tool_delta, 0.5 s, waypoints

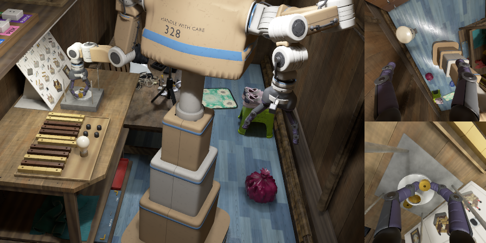R -436 1046 1676, 0 100 0, -85 0 -53, 18, tips 0 -18 145, 0 16 146. L 303 646 893, 0 100 0, -92 0 40, 126, tips 0 75 146, 0 -74 147. Base. Camera 1113, 4 57 82, 100 -7 0

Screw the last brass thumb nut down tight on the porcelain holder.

R501501502500500499485t500512496i500483494 L500499500500500500500 B500500500
